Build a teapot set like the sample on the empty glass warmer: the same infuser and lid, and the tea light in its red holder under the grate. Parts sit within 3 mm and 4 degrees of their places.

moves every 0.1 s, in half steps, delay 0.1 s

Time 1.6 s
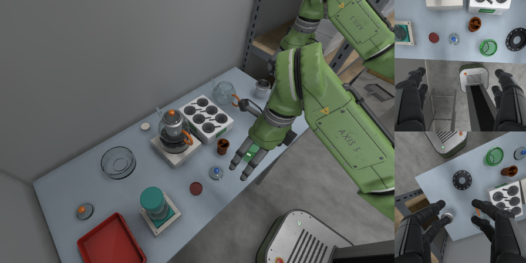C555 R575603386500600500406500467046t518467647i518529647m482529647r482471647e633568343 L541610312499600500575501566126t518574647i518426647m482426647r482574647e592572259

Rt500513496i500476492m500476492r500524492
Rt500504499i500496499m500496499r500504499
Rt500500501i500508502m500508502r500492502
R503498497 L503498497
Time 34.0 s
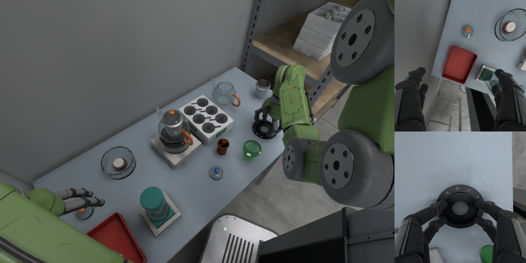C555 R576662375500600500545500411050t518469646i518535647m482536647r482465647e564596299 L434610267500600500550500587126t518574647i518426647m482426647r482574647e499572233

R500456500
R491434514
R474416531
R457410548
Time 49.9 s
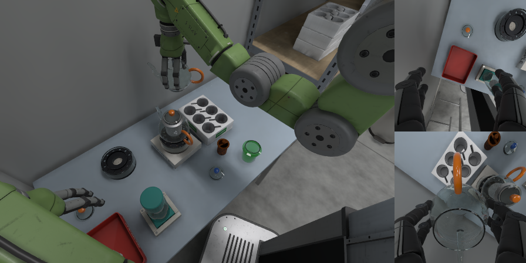C555 R477605384501600500492500400098t519442647i518555647m482555647r482442647e531569337 L434610267500600500550500587126t518574647i518426647m482426647r482574647e499572233

R397498431499462502500
R402512429501464503500
R406524425501464503500
R411532423499464502500
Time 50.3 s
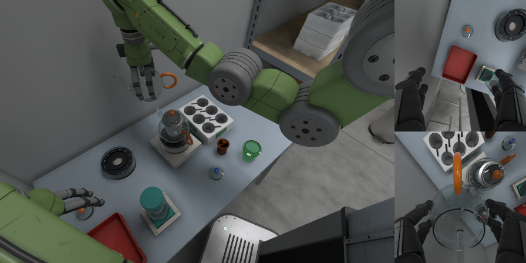C555 R458605371501600500516500401098t519442647i518555647m482555647r482442647e521569335 L434610267500600500550500587126t518574647i518426647m482426647r482574647e499572233

R417540419499464502500
R424548417501466503500
R433558416501468504500
R443566416499470504500
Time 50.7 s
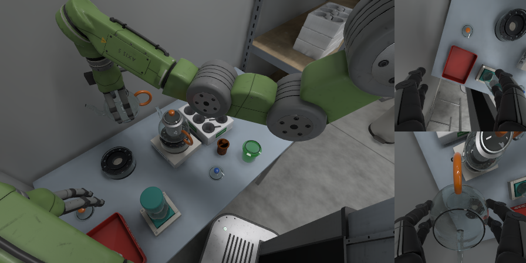C555 R440614354502600500541500409098t519442647i518555647m482555647r482442647e509573329 L434610267500600500550500587126t518574647i518426647m482426647r482574647e499572233

R453570417499472502500
R461568420499474502500
R471556432499480502500
R482540449499486504500
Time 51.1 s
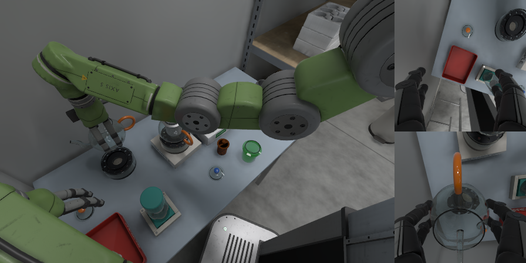C555 R429628336501600500560499420098t519442647i518555647m482555647r482442647e503578321 L434610267500600500550500587126t518574647i518426647m482426647r482574647e499572233

R493522472501492504500
R502510490
R504502499
Re497456501
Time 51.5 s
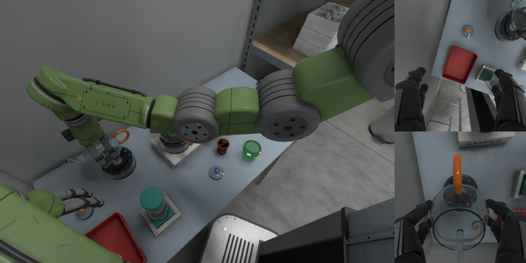C555 R426634329500600500566500425098t519442647i518555647m482555647r482442647e502580318 L434610267500600500550500587126t518574647i518426647m482426647r482574647e499572233

Re497454503
Re497454503
Re497454503
R504498501
Re497456503
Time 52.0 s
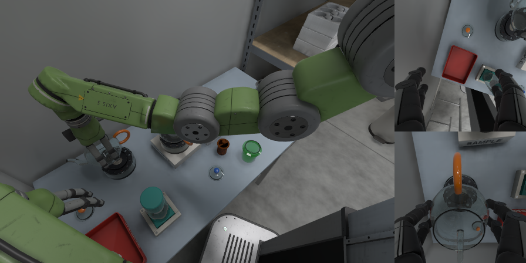C555 R426634329500600500565500424098t519442647i518555647m482555647r482442647e503580318 L434610267500600500550500587126t518574647i518426647m482426647r482574647e499572233

Re497454503
hold
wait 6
R512512507
R521528512
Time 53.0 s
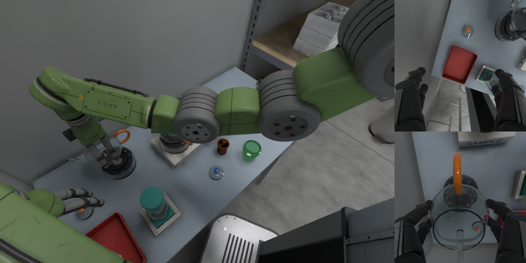C555 R426635329500600500565500424098t519442647i518555647m482555647r482442647e503580318 L434610267500600500550500587126t518574647i518426647m482426647r482574647e499572233

R520540509
R512542507500502500500t499520501i501471499m501474499r501529500
R508534503
R504520501
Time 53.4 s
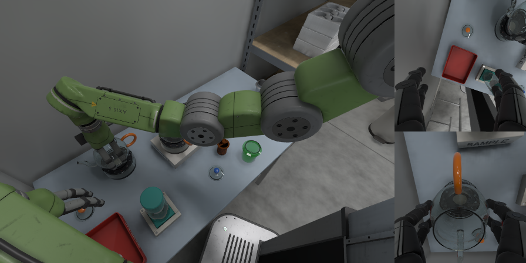C555 R429644331500600500565500424097t518442647i518555647m482556647r482442647e506585319 L434610267500600500550500587126t518574647i518426647m482426647r482574647e499572233

R503506499
hold
hold
hold
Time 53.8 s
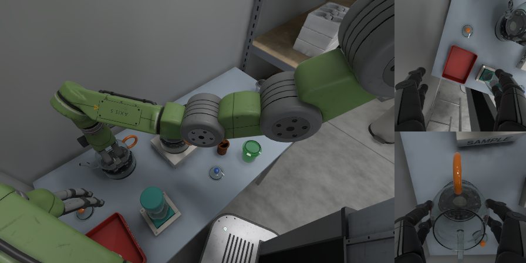C555 R429646331500600500565500424098t518442647i518555647m482556647r482442647e506585319 L434610267500600500550500587126t518574647i518426647m482426647r482574647e499572233

R502498501t500515501i500478500m500480500r500521501
Rt500505501i500493501m500493501r500507501
Rt500499500i500501500m500501500r500499500
Rt500499500i500501500m500501500r500499500
Rt500498500i500501500m500502500r500499500
R503496499t500498500i500502500m500502500r500498500
R503484499t500495500i500506500m500505500r500495500
R503466499t500497500m500505500r500495500
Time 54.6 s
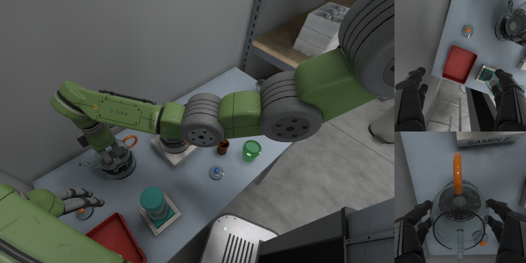C555 R429645331500600500565500424104t518438647i518558647m482559647r482439647e506585319 L434610267500600500550500587126t518574647i518426647m482426647r482574647e499572233

R503436499r500498500
R504412501r500501500
R509400505t500501500
R518404515
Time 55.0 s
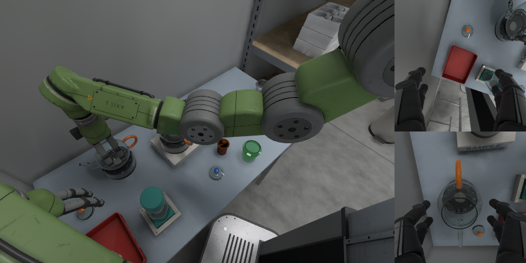C555 R429633331499600500565501424112t518435647i518563647m482563647r482435647e505582319 L434610267500600500550500587126t518574647i518426647m482426647r482574647e499572233

R538420535
R561434556
R579444569
R589450577
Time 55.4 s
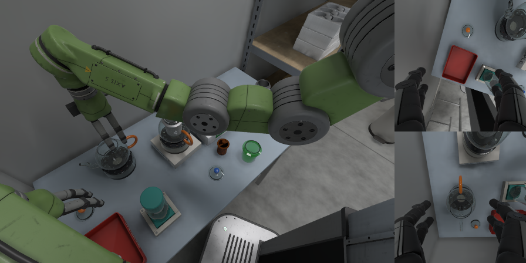C555 R438614340499600500565501424111t518436647i518563647m482563647r482436647e512575323 L434611267500600500550500587126t518574647i518426647m482426647r482574647e499572233

R596458582
R600466581
R605476580
R607488581
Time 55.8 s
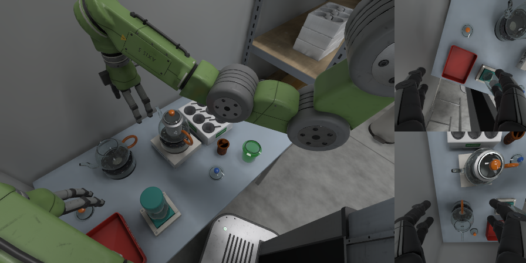C555 R455607355499600500565501424111t518436647i518563647m482563647r482436647e523572327 L434610267500600500550500587126t518574647i518426647m482426647r482574647e499572233

R608500577
R609506576
R609514574
R609520574
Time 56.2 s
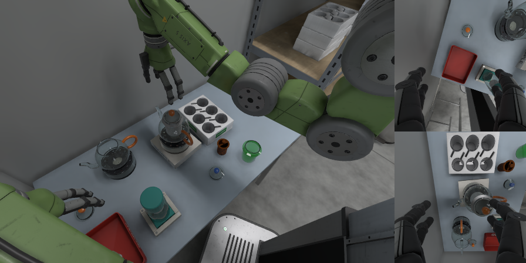C555 R477606372499600500565501424111t518436647i518563647m482563647r482436647e537571330 L434610267500600500550500587126t518574647i518426647m482426647r482574647e499572233

R611526570e543518509
R610530567
R610534565
R609534563
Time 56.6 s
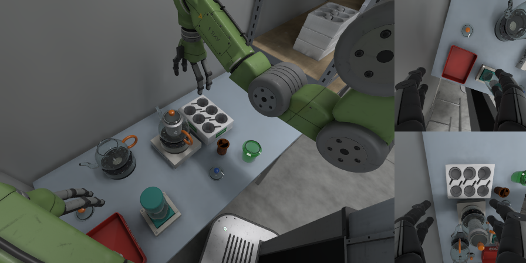C555 R502612389499600500565500424111t518436647i518563647m482563647r482436647e549575333 L434610267500600500550500587126t518574647i518426647m482426647r482574647e499572233

R610536561
R610536559
R613536558
R614534556
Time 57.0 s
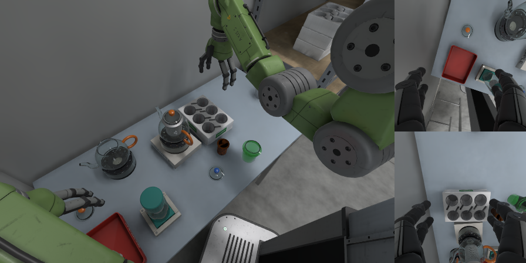C555 R522619402499600499565500424111t518436647i518563647m482563647r482436647e554578335 L434610267500600500550500587126t518574647i518426647m482426647r482574647e499573233

R613534553
R613534552
R616534550
R616534549
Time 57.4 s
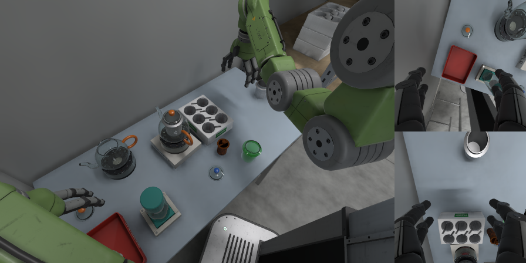C555 R546626414499600499565500424111t518436647i518563647m482563647r482436647e560581340 L434610267500600500550500587126t518574647i518426647m482426647r482574647e499573233

R613532545
R608532541
R590526533
R567518522
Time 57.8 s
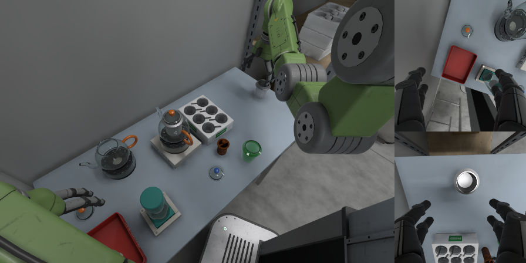C555 R570634424499600499565500424111t518436647i518563647m482563647r482436647e568582349 L434610267500600500550500587126t518574647i518426647m482426647r482574647e499573233

R540508512
R519502505
R506500500
hold
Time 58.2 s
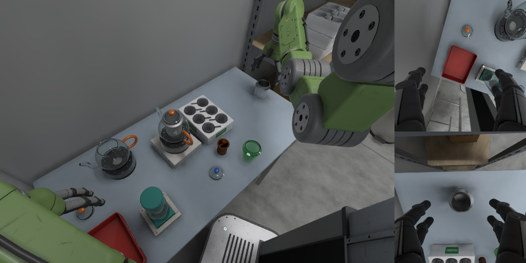C555 R580637428500600500565500424111t518436647i518563647m482563647r482436647e571582352 L434610267500600500550500587126t518574647i518426647m482426647r482574647e499573233

R501498496
hold
hold
hold
hold
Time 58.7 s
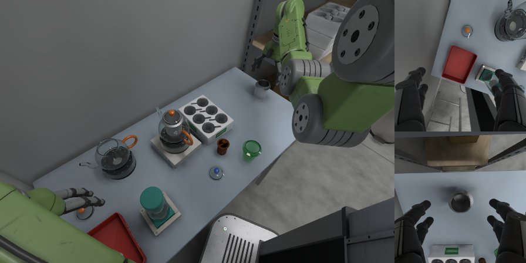C555 R580637428500600500565500424111t518436647i518563647m482563647r482436647e571582352 L434610267500600500550500587126t518574647i518426647m482426647r482574647e499573233

hold
R499498496
hold
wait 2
R499514496t500505500i500495500m500496500r500505500
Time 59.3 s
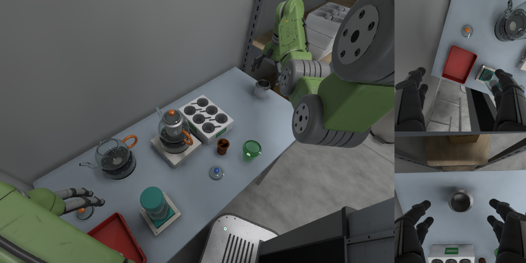C555 R580637428500600500565500424111t518436647i518563647m482563647r482436647e571582352 L434610267500600500550500587126t518574647i518426647m482426647r482574647e499573233

R499530496t500511500i500489500m500490500r500511500
R501540496t500511500i500488500m500489500r500512500
R501540498t500508500i500488500m500489500r500511500
R501532498t500505500i500488500m500489500r500512500
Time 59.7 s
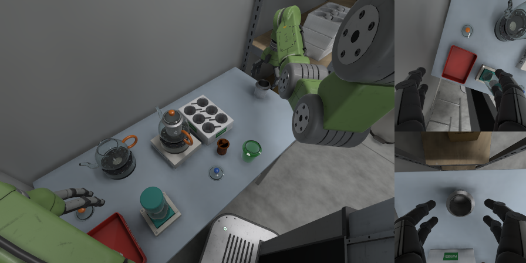C555 R580644428500600500565500424089t518447647i518552647m482553647r482447647e571585351 L434610267500600500550500587126t518574647i518426647m482426647r482574647e499573233

R501522498t500504500i500495500m500490500r500505500
Rt500505500i500495500m500496500r500505500
R501502496t500507500m500497500r500504500
Rt500501500i500492500m500493500r500508500
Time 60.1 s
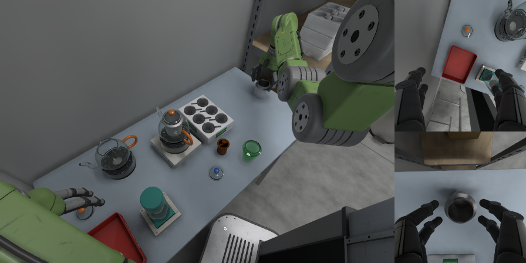C555 R580648428500600500565500424075t518453647i518544647m482544647r482455647e571587351 L434610267500600500550500587126t518574647i518426647m482426647r482574647e499573233

Ri500499500m500498500r500502500
Rt500503500
Rt500507499i500493499m500493499r500507499
Rt500501500i500501500m500501500r500499500
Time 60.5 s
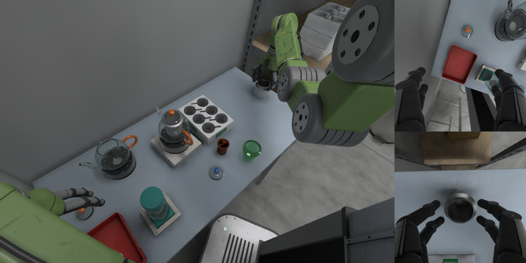C555 R580648428500600500565500424066t518458647i518540646m482539647r482460647e571587351 L434610267500600500550500587126t518574647i518426647m482426647r482574647e499573233

Rt500501500
Rt500499500
hold
Rt500503500i500497500m500497500r500503500
Rt500505500i500495500m500495500r500505500
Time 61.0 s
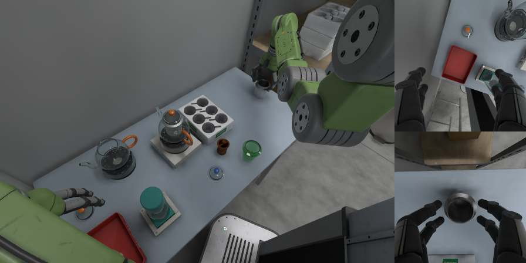C555 R580648428500600500565500424067t518458646i518541647m482541647r482459647e571587351 L434610267500600500550500587126t518574647i518426647m482426647r482574647e499573233

Rt500505500i500495500r500505500
R501500498t500505500i500495500m500495500r500505500
Rt500505500i500495500m500495500r500505500
Rt500505500i500495500m500495500r500505500
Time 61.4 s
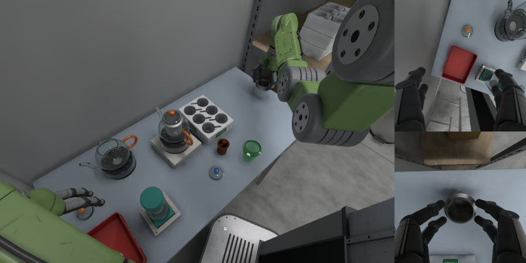C555 R580648428500600500565500424055t518464647i518536647m482535647r482465647e571587351 L434610267500600500550500587126t518574647i518426647m482426647r482574647e499573233

Rt500505500i500495500m500495500r500505500
Rt500505500i500495500m500494500r500505500
Rt500505500i500495500m500494500r500505500
Rt500505500i500499500m500499500r500501500
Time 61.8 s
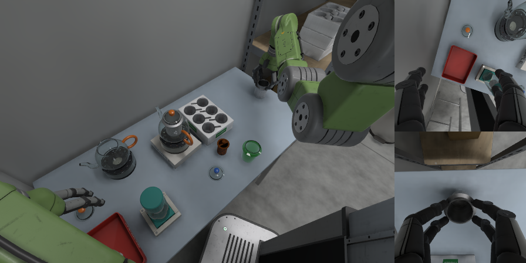C555 R580648428500600500565500424044t518470647i518531647m482531647r482469647e571587351 L434610267500600500550500587126t518574647i518426647m482426647r482574647e499573233

Rt500503499i500495499m500494498r500505499
Rt500505499i500491498m500489497r500510498
Rt500505498
Rt500506498i500494498r500506498
hold
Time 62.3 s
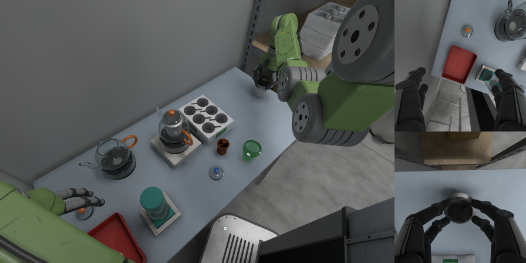C555 R580648428500600500565500424040t519471646i518527646m482531647r482472647e571587351 L434610267500600500550500587126t518574647i518426647m482426647r482574647e499573233

Ri500495499
hold
hold
hold
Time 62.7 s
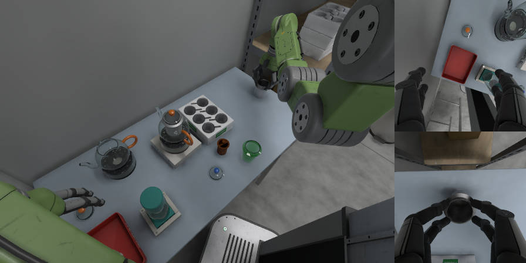C555 R580648428500600500565500424040t519472646i518528646m482531647r482472646e571587351 L434610267500600500550500587126t518574647i518426647m482426647r482574647e499573233

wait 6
Ri500493498m500494499
hold
hold
hold
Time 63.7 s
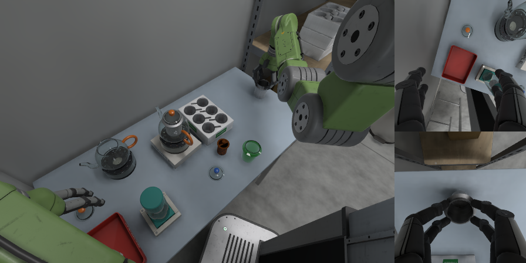C555 R580648428500600500565500424039t519472646i518528646m482527646r482472646e571587351 L434610267500600500550500587126t518574647i518426647m482426647r482574647e499573233

hold
R501496496
R501486496
R499472497
R493452495
R482438491
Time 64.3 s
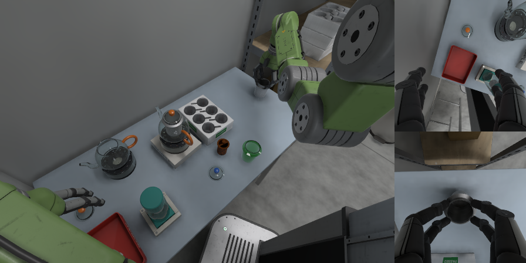C555 R580646428500600500565500424039t519472646i518528646m482527646r482472646e571586351 L434610267500600500550500587126t518574647i518426647m482426647r482574647e499573233

R454440481
R425450471
R404456465
R393458461
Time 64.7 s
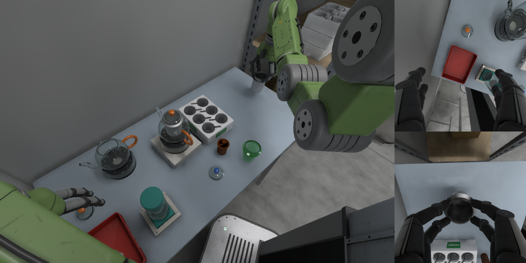C555 R568633423500600501565500424039t519472646i518528646m482527646r482472646e566583346 L434610267500600500550500587126t518574647i518426647m482426647r482574647e499573233

R388460457
R387460455
R387460455
R389458454
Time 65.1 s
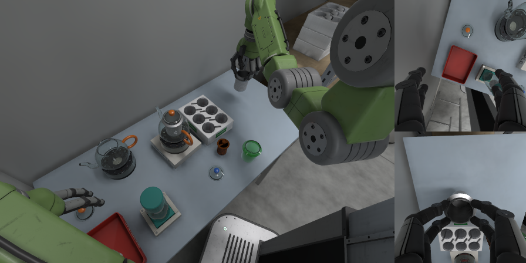C555 R547626416500600501565500424039t519472646i518528646m482527646r482472646e560581341 L434610267500600500550500587126t518574647i518426647m482426647r482574647e499573233

R390458452
R388460451
R389460449
R391458448
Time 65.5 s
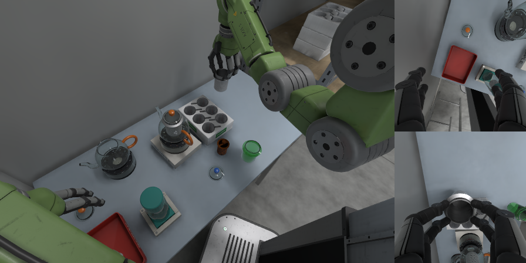C555 R523617406501600501565500424039t519472646i518528646m482527646r482472646e553578338 L434610267500600500550500587126t518574647i518426647m482426647r482574647e499573233

R392458446
R393458444
R395458443
R396458441
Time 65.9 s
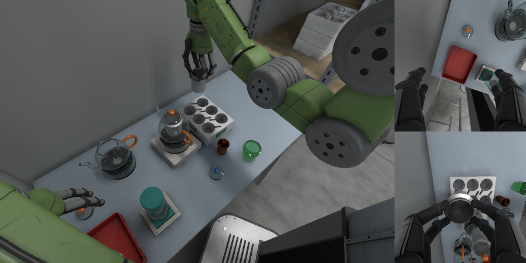C555 R500609394501600500565500424039t519472646i518528646m482527646r482472646e545572337 L434610267500600500550500587126t518574647i518426647m482426647r482574647e499573233

R397460437
R400462434
R402468430
R402476429
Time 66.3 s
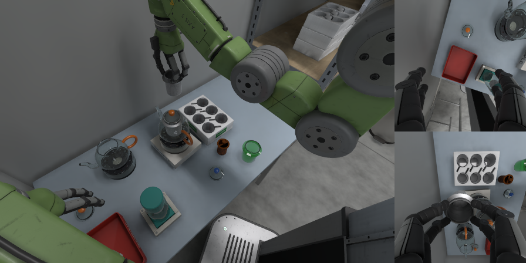C555 R478601381501600500565500424039t519472646i518528646m482527646r482472646e534566335 L434610267500600500550500587126t518574647i518426647m482426647r482574647e499573233

R402490424e443480486
R403504420e446478478
R409516416e448488475
R412524413e446502474
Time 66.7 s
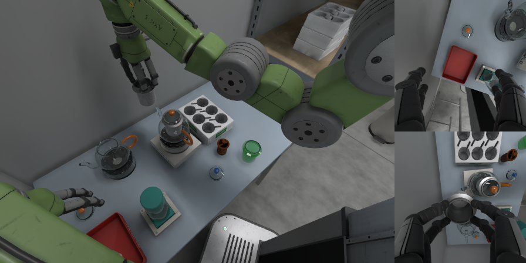C555 R457598365501600500565500424039t519472646i518528646m482527646r482472646e522560332 L434610267500600500550500587126t518574647i518426647m482426647r482574647e499572233

R417530412
R420530409
R428528410
R439524416
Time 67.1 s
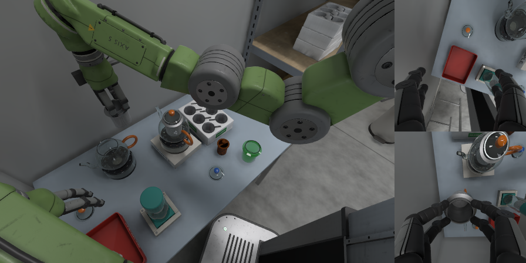C555 R438604346501600500565499424039t519472646i518528646m482527646r482472646e510562325 L434610267500600500550500587126t518574647i518426647m482426647r482574647e499572233

R457518436
R473512456
R490506480
R499502496
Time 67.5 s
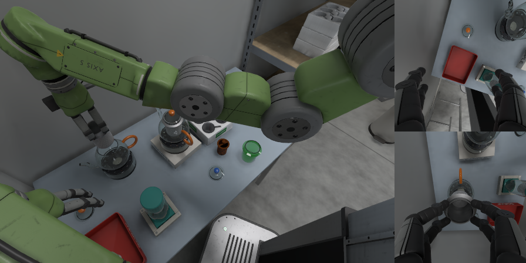C555 R428609331501600500565500424039t519472646i518528646m482527646r482472646e503563319 L434610267500600500550500587126t518574647i518426647m482426647r482574647e499572233

hold
hold
hold
Rm501494498r501505499
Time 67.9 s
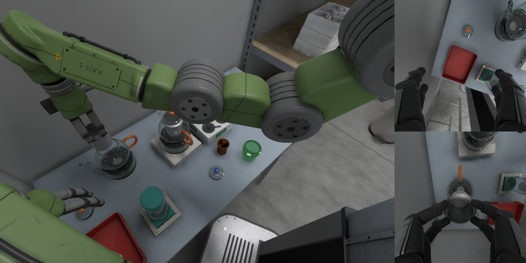C555 R428609331500600500565500424039t519472646i518528646m482527646r482472646e502564319 L434610267500600500550500587126t518574647i518426647m482426647r482574647e499572233

R504498501
R506498502
hold
hold
hold
